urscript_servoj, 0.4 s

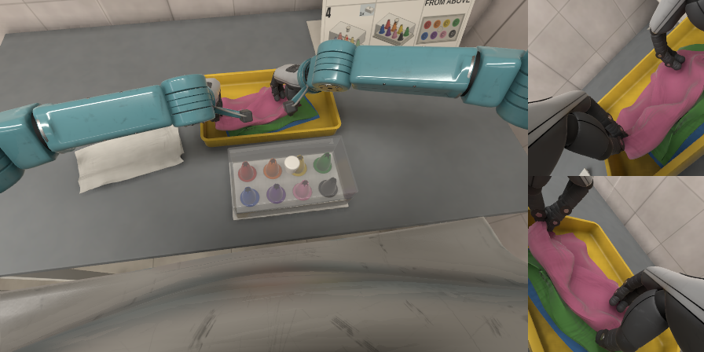R joints 71 38 -91 97 36 -51 56, 534 -125 37, 2 1 -100, 93 36 2, 40, tips 15 20 125, 21 74 125, 4 74 125. L joints 68 23 -89 100 23 -78 83, 508 45 53, 6 0 -100, -100 4 -6, 0, tips 13 -43 124, 21 -49 125, 4 -44 124. Torso joints 334. Base. Head -9 66. Camera 118 -9 547, 40 -6 -91, -15 -99 0
servoj([1.2426, 0.6575, -1.5902, 1.6943, 0.6362, -0.8879, 0.9767]) # right
rq_move(150) # right
set_thumb([0.015, 0.020, 0.125]) # right
set_index([0.021, 0.074, 0.125]) # right
set_middle([0.004, 0.074, 0.125]) # right
servoj([1.1904, 0.3964, -1.5564, 1.7518, 0.3964, -1.3527, 1.4462]) # left
rq_move(255) # left
set_thumb([0.013, -0.043, 0.124]) # left
set_index([0.021, -0.049, 0.125]) # left
set_middle([0.004, -0.044, 0.124]) # left
set_torso([0.334])
set_base([0.000, 0.000, 0.0000])
set_head([-0.1497, 1.1493])

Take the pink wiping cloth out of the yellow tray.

servoj([1.2262, 0.6503, -1.5921, 1.6761, 0.6197, -0.8723, 0.9796]) # right
rq_move(148) # right
set_thumb([0.015, 0.019, 0.124]) # right
set_index([0.022, 0.074, 0.125]) # right
set_middle([0.004, 0.075, 0.125]) # right
rq_move(254) # left
set_thumb([0.019, -0.072, 0.109]) # left
set_index([0.019, -0.027, 0.115]) # left
set_middle([0.005, -0.036, 0.119]) # left
set_head([-0.1507, 1.1489])
